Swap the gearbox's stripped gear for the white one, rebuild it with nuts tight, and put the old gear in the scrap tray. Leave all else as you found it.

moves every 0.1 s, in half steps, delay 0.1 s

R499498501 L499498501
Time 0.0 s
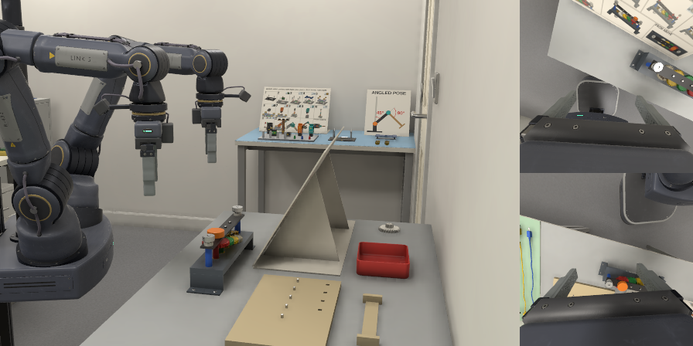C512 R448565535500600500487500599110e371500550 L469567625500600500513500401110e405505670

R499496501 L499496501
R497488500e500488500 L499488501e500488500
R496476502e500476500 L496476502e500476500
R497464503e500464500 L496464502e500464500
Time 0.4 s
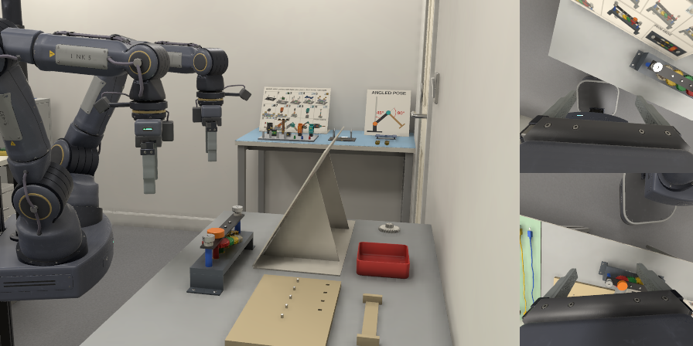C512 R448563535500600500487500599110e371497550 L469565625500600500513500401110e405502670

R497456503e500460500 L499456501e500460500
R499446501e500456500 L499446501e500456500
R499446501e500458500 L496446502e500458500
R499450501e500458500 L497452503e500458500
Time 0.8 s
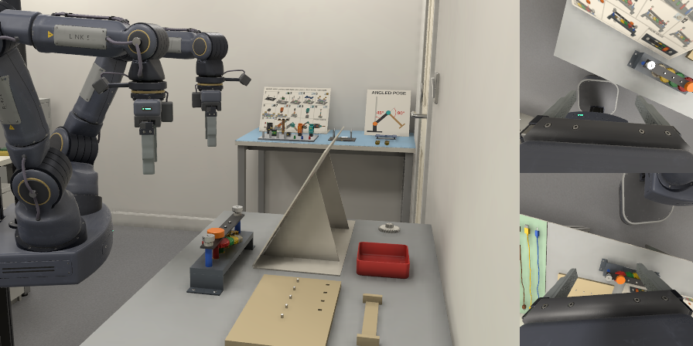C512 R448554535500600500487500599110e371491550 L469556625500600500513500401110e405496670

R499456501e500458500 L499458501e500460500
R499456501e500458500 L499458501e501458499
R496460502e500458500 L499460501e500458500
R496458502e500456500 L496458502e500458500
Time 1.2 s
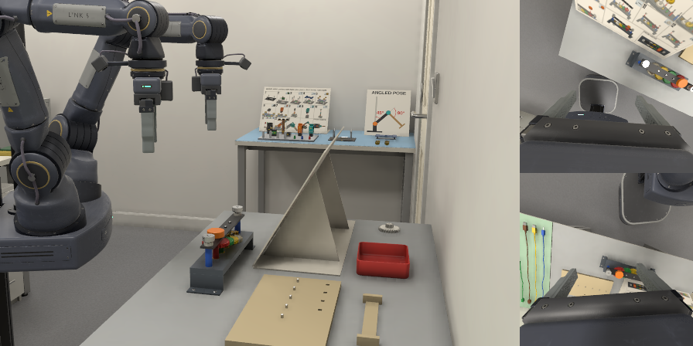C512 R448544535500600500487500599110e371482550 L469546625500600500513500401110e405487670

R499456501e500458500 L496456502e500458500
R499458501e500460500 L497458503e500460500
R497456503e500458500 L499456501e500458500
R497456503e500458500 L499458501e500458500
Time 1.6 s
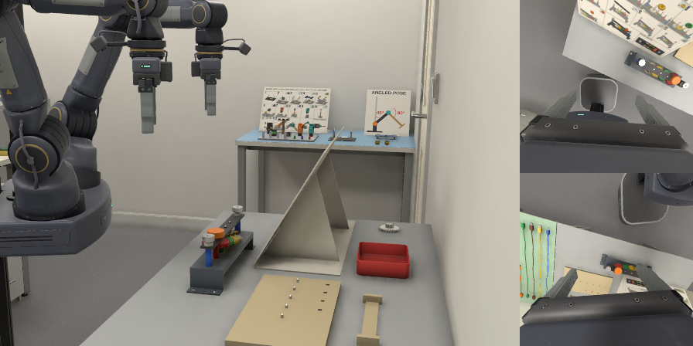C512 R448534535500600500487500599110e371470550 L469536625500600500513500401110e405475670

R497458503e500458500 L499460501e500460500
R497458500e501458501 L497458503e500458500
R497458500e501458501 L497456503e500458500
R499456501e500458500 L496454502e500458500
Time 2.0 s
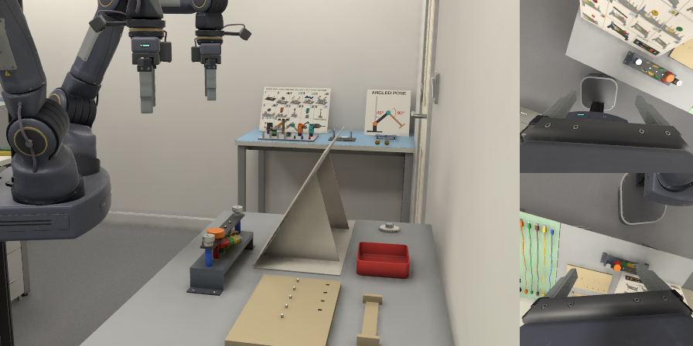C512 R448525535500600500487500599110e371461550 L469527625500600500513500401110e405466670

R497456503e500458500 L497456500e500458500
R497458503e500458500 L499460501e501458501
R496466502e500458500 L497468503e501458501
R499476501e501466501 L497478503e500466500
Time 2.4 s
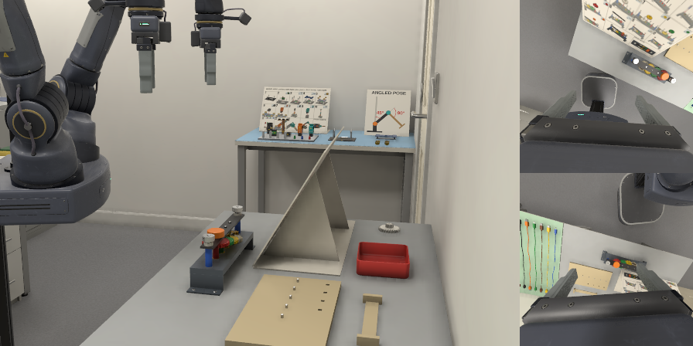C512 R448518535500600500487500599110e371455550 L469520625500600500513500401110e405459670

Re501484501 L499488501e500484500
R497496503
hold
L496496502
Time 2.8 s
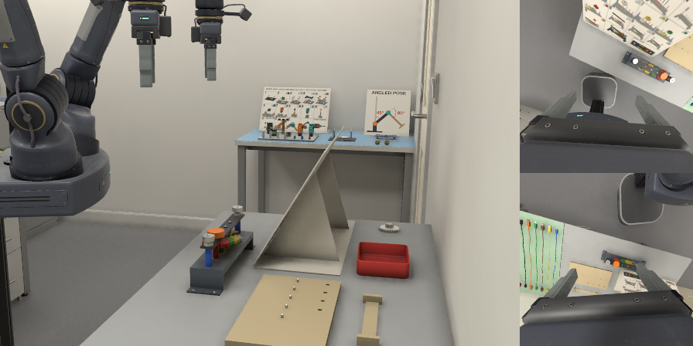C512 R448516535500600500487500599110e371450550 L469518625500600500513500401110e405455670

hold
hold
B503495493
B508485479
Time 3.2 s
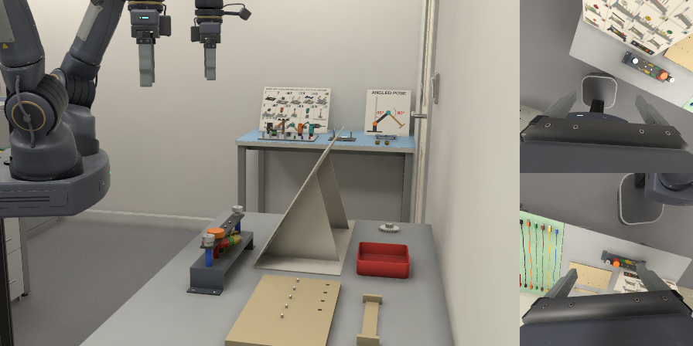C512 R448516535500600500487500599110e371450550 L469518625500600500513500401110e405455670

B514472462
B519462448
B523455438
B524451433
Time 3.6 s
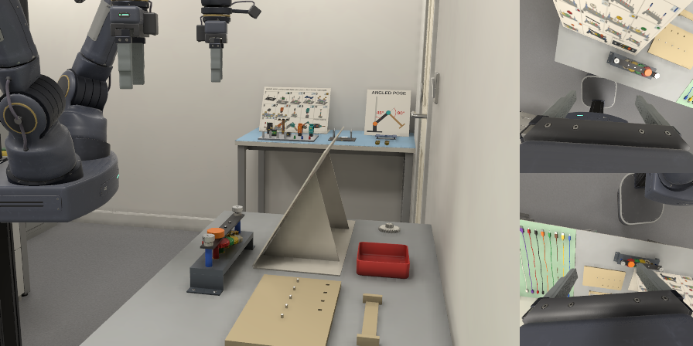C512 R442516508500600500502500600110e369450534 L477518593500600500498500400110e421455648

B523453435
B521457441
B518465451
B513475465
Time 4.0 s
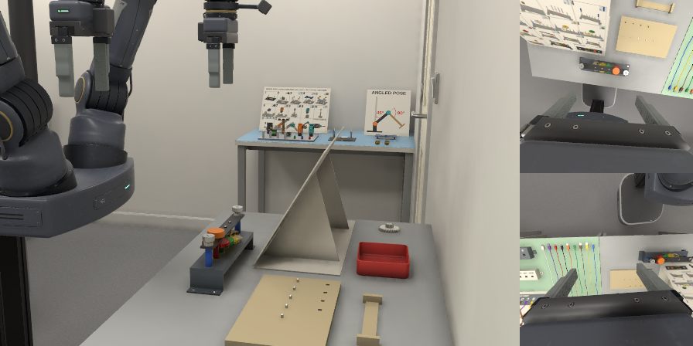C512 R431516477500600500519500598110e363450516 L480518555500600500481500402110e434455619

B506489484
R498494509
hold
hold
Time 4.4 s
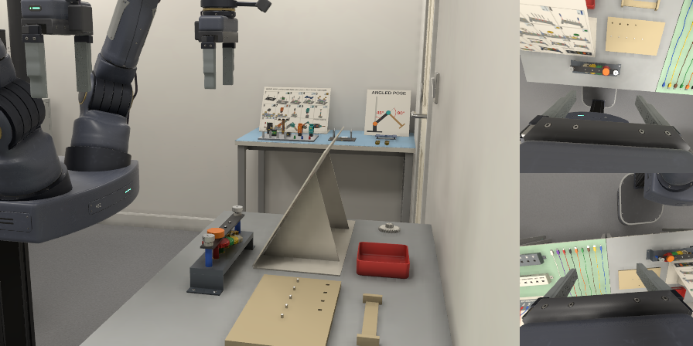C512 R429515473500600500522500598110e362450513 L480518550500600500478500402110e436455615

hold
hold
hold
hold
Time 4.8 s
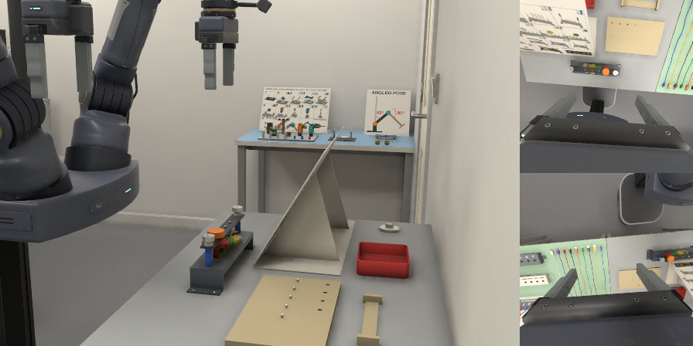C512 R429516472500600500522500598110e362450513 L480518549500600500478500402110e436455614

R504516514500506500460 L498504520500500500460
R513534525500514500460 L501510541
R526546547500524500460 L506512575
R536552564499534499500 L508514600499500499500
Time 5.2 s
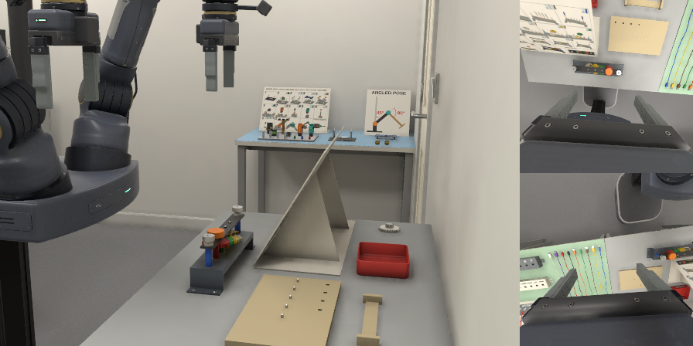C512 R431521476500600500529500596105e363450513 L480519555500600500478500402099e436454617

R543556575499540499461 L507516616
R544558577500544500500 L506516614
R546562578500546500500 L507516613
R546562578500544500500 L507516610
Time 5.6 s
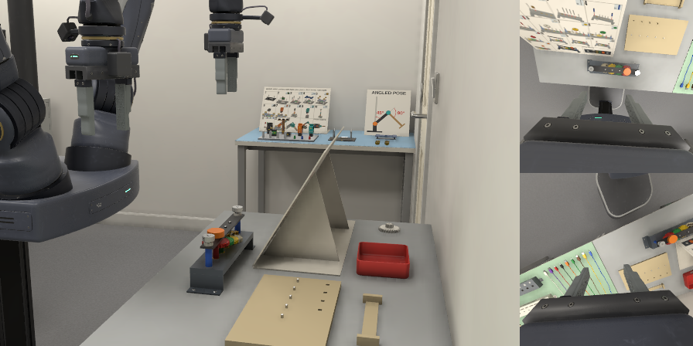C512 R440534491499600500557501582058e368450511 L482523579500600499478500403070e431450634

R544562579501544499500 L505514612
R544562579500544497500 L505514606
R546564578499544499500 L504512583
R547564579500546500500 L502510555
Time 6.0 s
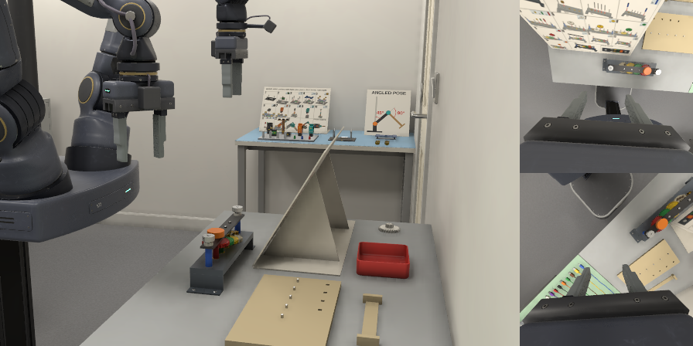C512 R452549510499600499582501557058e385451507 L484527603500600499478499402070e424449649

R549564578501546499500 L500506527
R547564576500546497500
R546564578500546497500
R547564579501546499500
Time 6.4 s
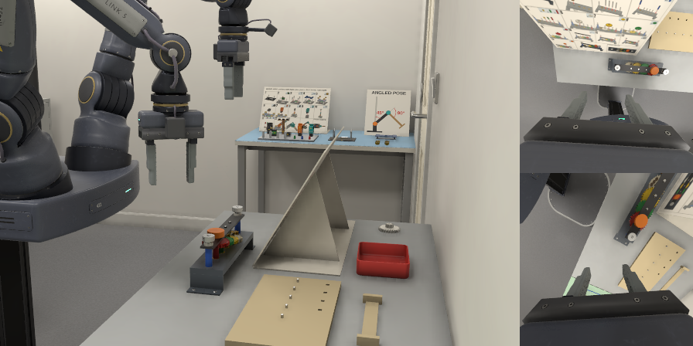C512 R461562525499600499595501530058e400453508 L484528606500600500478500402070e423449651

R546562578501544499500
R546558575499544499500
R544554571499542499500
R541552568501540499500
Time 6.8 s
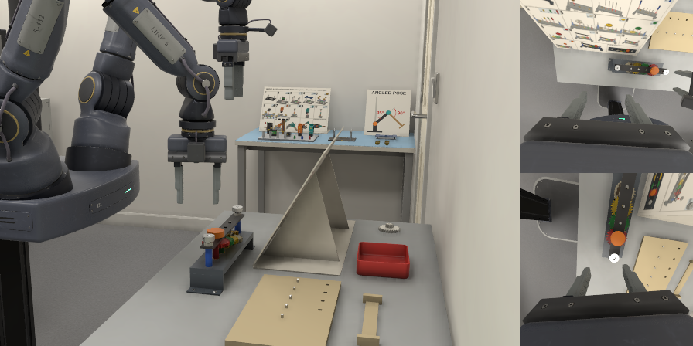C512 R472577543499600499600501494058e425460521 L484528606500600500478500402070e423449651

R528544549501530499500
R518534532501518499500
R509516514500508497500
R502504504
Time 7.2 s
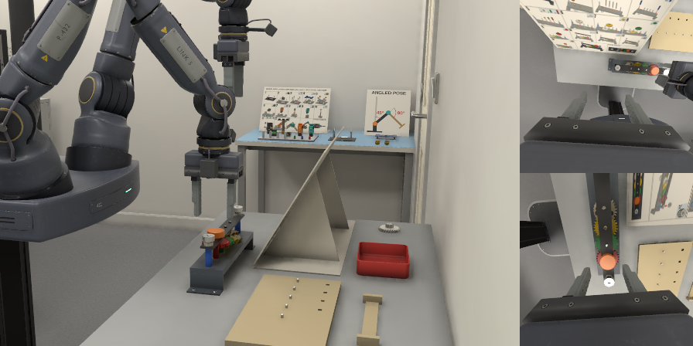C512 R477584551499600500598501478058e433465529 L485528606500600500478500402070e423449651

hold
R499498499500500500500
hold
hold
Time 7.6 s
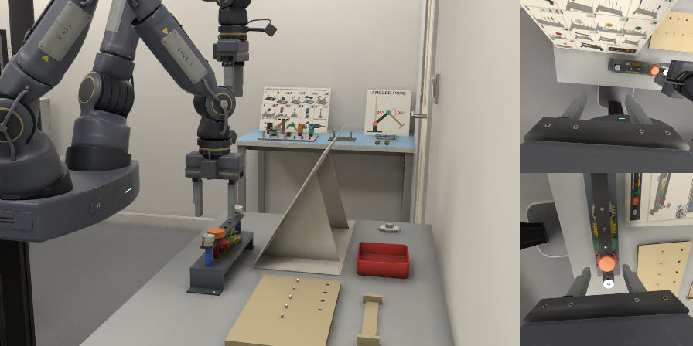C512 R477584551500600499598500478058e433465529 L484528606500600500478500402070e423449651

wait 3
R496498499 L496498499
hold
hold
L497498500
hold
R497500500500500500492
R499516499
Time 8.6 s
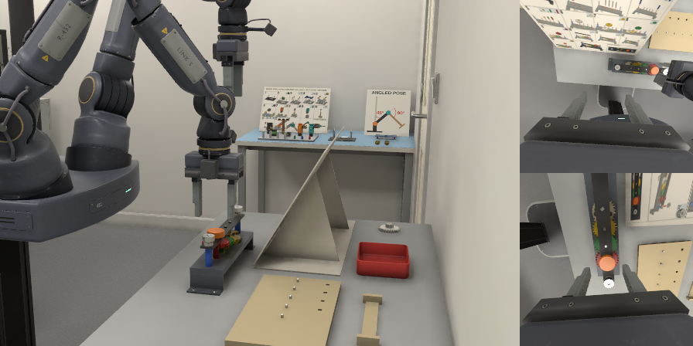C512 R477584551500600499598500478058e433464529 L484528606500600500478500402070e423449651

R499534499
R500542500
R500540500
R499526499
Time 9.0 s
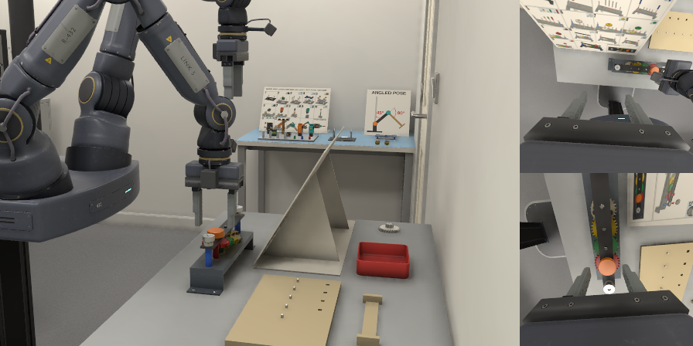C512 R477590551499600500598500478058e437468530 L484528606500600500478500402070e423449651

R499512499501502499500
hold
hold
R500498500500500500460
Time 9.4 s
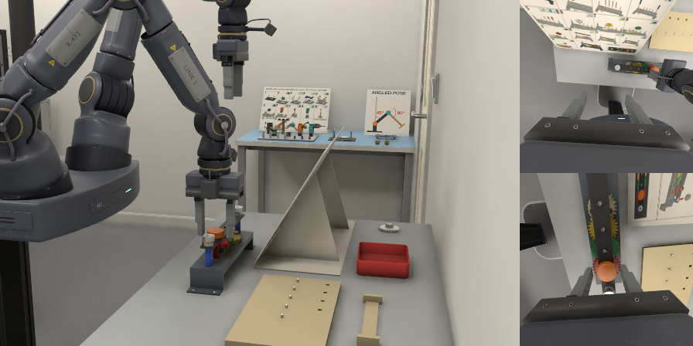C512 R477594550500600500597500477050e439470531 L484528606500600500478500402070e423449651

R500498500500500500460
R497498500500500500464
hold
hold
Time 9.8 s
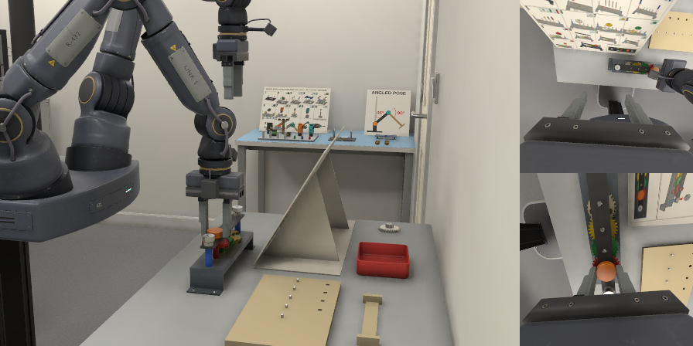C512 R477594551500600500597500477035e439470531 L484528606500600500478500402070e423449651

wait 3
R499490499 L497516497500514500468
R499478499 L498536496500532500500
R497466500 L499552492500558500500
R496458499 L501558487500582500500
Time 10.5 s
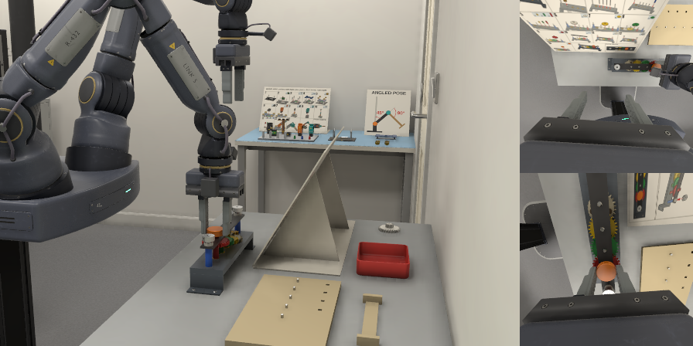C512 R477591550500600500597500477035e437467530 L484533606500600500462500407070e425449650

R487466488 L499564486500596500500
R474476472 L502566486500604500500
R461486457 L502568486500608500500
R453496450e472486462 L500568484499606499500
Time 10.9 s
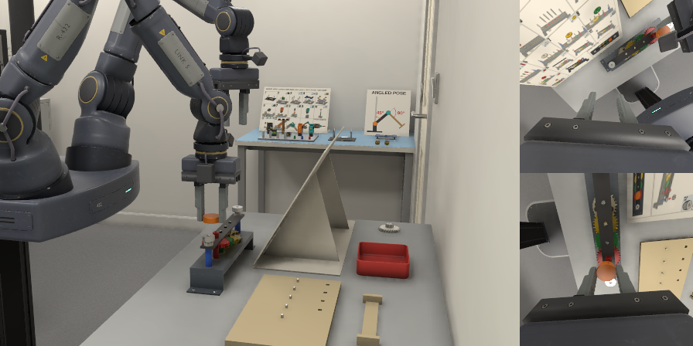C512 R475585548500600500597500477035e432464528 L485545603499600500415500448038e431451647

R449514446 L499570486499608499500
R450532445 L499570486500608500500
R451556446 L502568486500606500500
R450578445 L502570486499608499500
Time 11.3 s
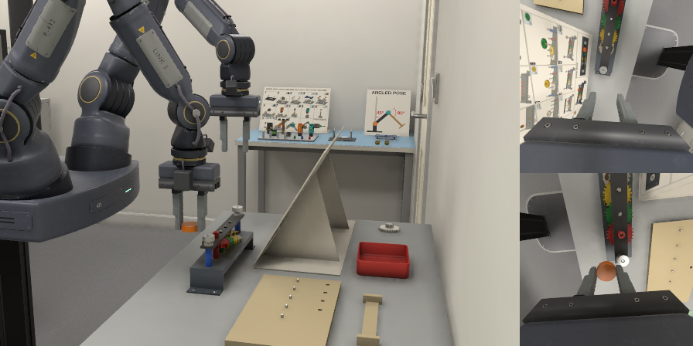C512 R465588537500600500597500477035e428462521 L485561600499600500403499524038e441455644

R447588445 L502572486499608499500
R450584448 L502570486499606499500
R456582456 L501570487500608500500
R467576465 L501568487500608500500
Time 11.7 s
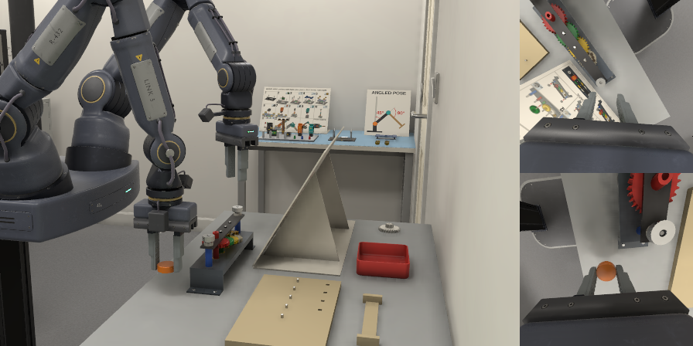C512 R453608524500600500597500477035e441474518 L486578596499600500459500591038e457466642

R482546481 L501564487499600499500
R493518493500498500515 L502560489499590499500
R497502500 L499538492499568499500
R499500501 L500518494499544499500
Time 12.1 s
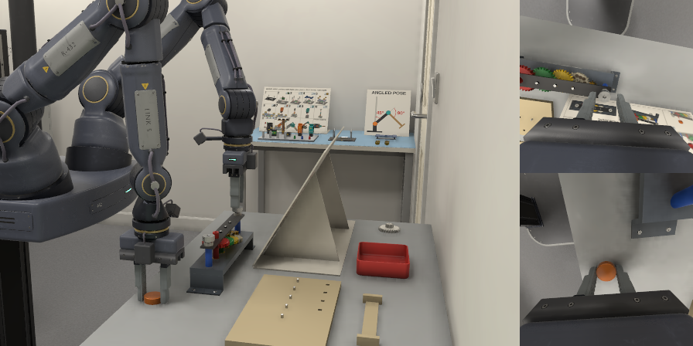C512 R450617520500600500598500478035e446480518 L487591594499600500522500598038e465474641

L499502499500522500500
hold
hold
hold
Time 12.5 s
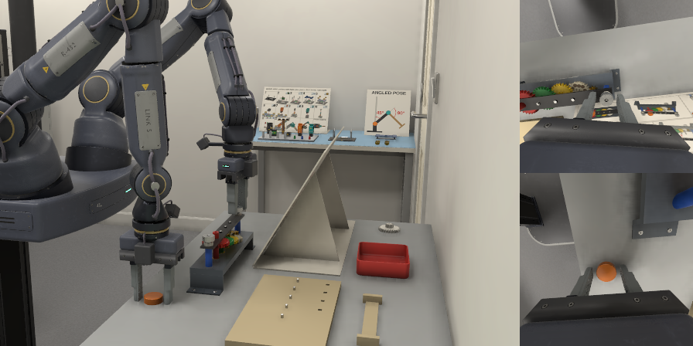C512 R450617520500600500598501478050e446480519 L487593593499600500542500591038e467476642

hold
L499500499
hold
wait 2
R497476500 L499498501
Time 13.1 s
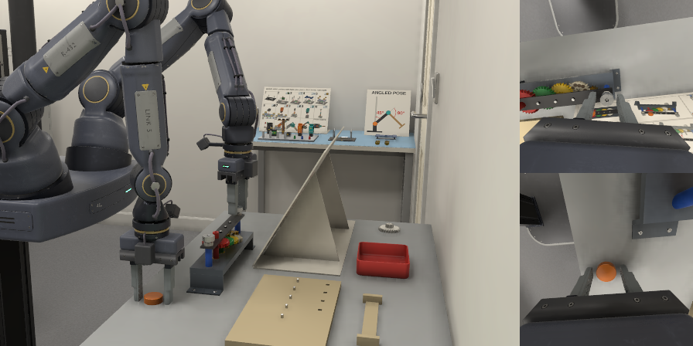C512 R450617520499600500598501478050e446480519 L487593593499600500542500591038e467476642

R501454501499502499488 L499496501
R512440511499512499500
R525438523500526500500e454454494
R552440541500548500500
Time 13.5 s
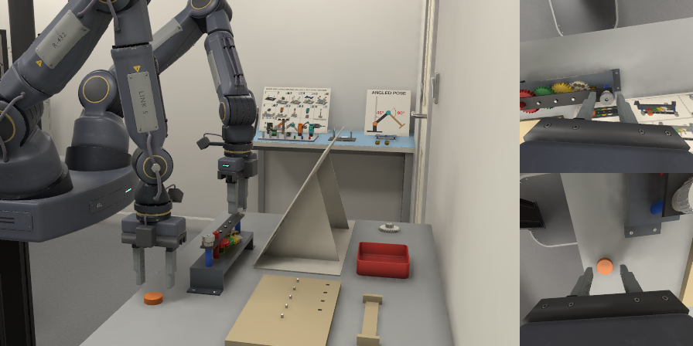C512 R452607522500600500596500472050e440473518 L487593593499600500542500591038e467476642

R573448554500566500500 L499500501500500497476
R582452564500574500500 L499500501
R580454563500574500500 L497498500500500500500
R558466546500556500500
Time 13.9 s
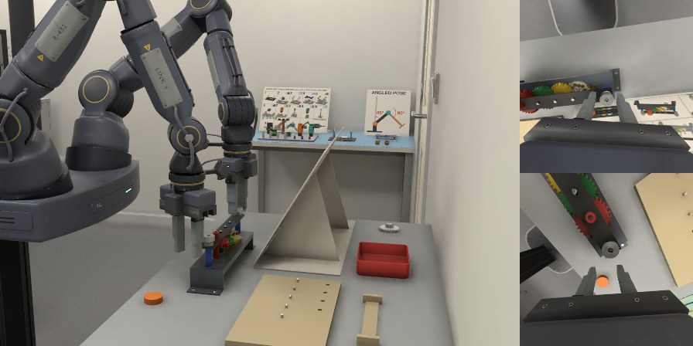C512 R467596533500600500572500431038e435467525 L487593593500600500542500591038e467476642

R537478530501536499500
R518492513501518499500
R504502504499506499476e505504515
Re505502512
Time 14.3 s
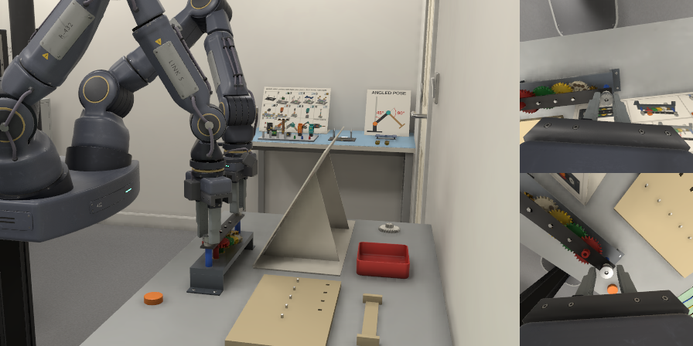C512 R475593539500600500553500415038e436466534 L487593593500600500542500591022e467476642

R497500500500498500500
hold
hold
hold
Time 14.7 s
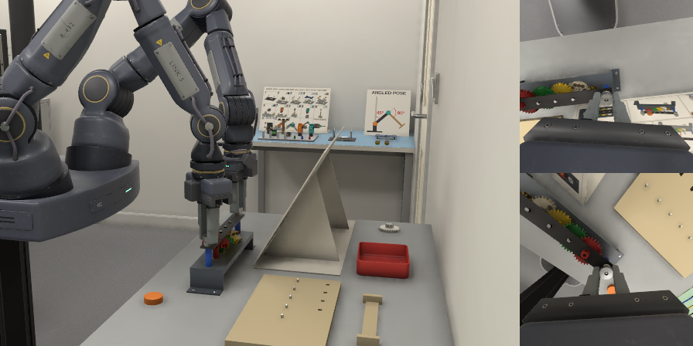C512 R475593539500600500554500416022e436466534 L487593593500600500542500591022e467476642

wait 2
R499498499500454500500 L499498499500456500500
R499498499500408500500 L499498499500414500500
R499498499500388500500 L499498499500396500500
R499498499501388501500 L499498499500396500500e482482463
